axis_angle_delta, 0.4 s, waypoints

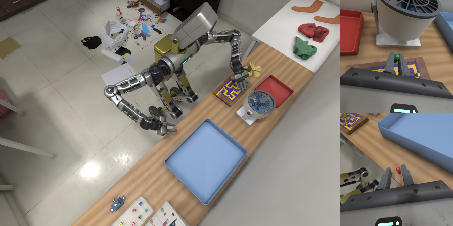R 345 -363 62, 52 60 -61, 75 -66 0, 29. L 506 190 87, 76 -27 -59, -33 -94 0, 12. Base. Camera 567 -647 1090, -28 30 -91, 72 69 1

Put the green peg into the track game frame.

left position: -0.5 8.5 -1.1; rotation: 0.02 0.00 1.00 21.5; gripper: 0.0
base: 0.0 0.0 0.0
